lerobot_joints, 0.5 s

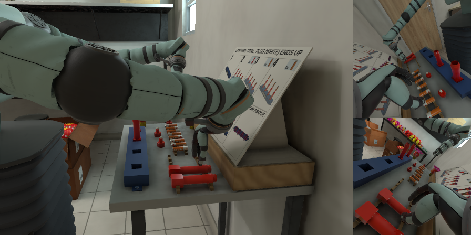R joints 74 36 -68 62 134 -75 -37, 547 -66 835, -15 1 -99, 0 100 1, 30, tips 13 17 104, 18 60 105, 4 60 105. L joints 57 54 -29 72 143 -117 -16, 521 271 933, -24 -3 -97, -12 99 0, 39, tips 13 -14 104, 18 -66 105, 3 -66 105. Torso joints 229. Base. Camera 405 -629 1107, 14 95 -28, 99 -15 0
{"right_j1.pos": 73.8, "right_j2.pos": 35.7, "right_j3.pos": -67.8, "right_j4.pos": 62.2, "right_j5.pos": 134.0, "right_j6.pos": -75.3, "right_j7.pos": -37.4, "right_grip.pos": 37, "right_thumb_x.pos": 12.7, "right_thumb_y.pos": 17.5, "right_thumb_z.pos": 104.0, "right_index_x.pos": 17.7, "right_index_y.pos": 60.4, "right_index_z.pos": 105.3, "right_middle_x.pos": 3.7, "right_middle_y.pos": 60.2, "right_middle_z.pos": 104.8, "left_j1.pos": 56.9, "left_j2.pos": 53.9, "left_j3.pos": -29.0, "left_j4.pos": 71.7, "left_j5.pos": 142.6, "left_j6.pos": -116.7, "left_j7.pos": -16.0, "left_grip.pos": 49, "left_thumb_x.pos": 13.0, "left_thumb_y.pos": -13.8, "left_thumb_z.pos": 104.0, "left_index_x.pos": 17.8, "left_index_y.pos": -65.5, "left_index_z.pos": 105.1, "left_middle_x.pos": 3.4, "left_middle_y.pos": -65.7, "left_middle_z.pos": 104.8, "t1.pos": 228.8, "forward.pos": 0.0, "left.pos": 0.0, "turn_left.pos": 0.0}

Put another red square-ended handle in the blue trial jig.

{"right_j1.pos": 72.1, "right_j2.pos": 33.8, "right_j3.pos": -67.9, "right_j4.pos": 60.0, "right_j5.pos": 132.2, "right_j6.pos": -74.2, "right_j7.pos": -39.2, "right_grip.pos": 36, "right_thumb_x.pos": 12.7, "right_thumb_y.pos": 18.5, "right_thumb_z.pos": 104.0, "right_index_x.pos": 17.7, "right_index_y.pos": 58.9, "right_index_z.pos": 105.3, "right_middle_x.pos": 3.7, "right_middle_y.pos": 59.2, "right_middle_z.pos": 104.8, "left_j1.pos": 56.9, "left_j2.pos": 53.9, "left_j3.pos": -29.1, "left_j4.pos": 71.7, "left_j5.pos": 142.6, "left_j6.pos": -116.7, "left_j7.pos": -16.0, "left_grip.pos": 49, "left_thumb_x.pos": 12.3, "left_thumb_y.pos": -13.0, "left_thumb_z.pos": 103.9, "left_index_x.pos": 17.7, "left_index_y.pos": -66.0, "left_index_z.pos": 105.1, "left_middle_x.pos": 3.4, "left_middle_y.pos": -65.9, "left_middle_z.pos": 104.8, "t1.pos": 228.7, "forward.pos": 0.0, "left.pos": -0.1, "turn_left.pos": 0.0}
